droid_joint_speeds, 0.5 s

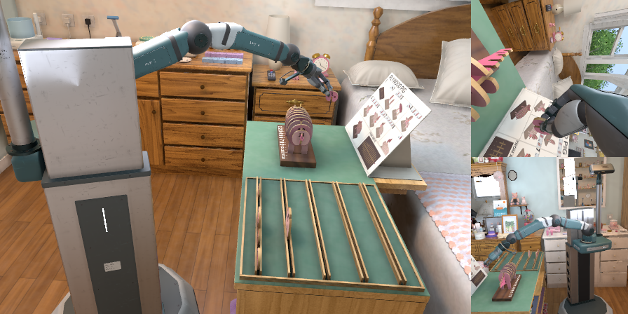R joints 80 62 47 14 -58, 189 -834 225, -41 -57 -71, 79 -61 3, 1, tips 14 40 125, 21 55 126, 4 56 125. Torso joints 591. Base. Camera -1049 -93 706, 83 -26 -49, -28 -96 3

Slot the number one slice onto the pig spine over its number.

[0.00, 0.00, 0.00, 0.00, 0.00, 1.00, 0.000, 0.000, 0.000, 0.000, 0.000, 0.000, 0.000, 0.000, 0.000, 0.000, -0.212, -0.026, 0.507]
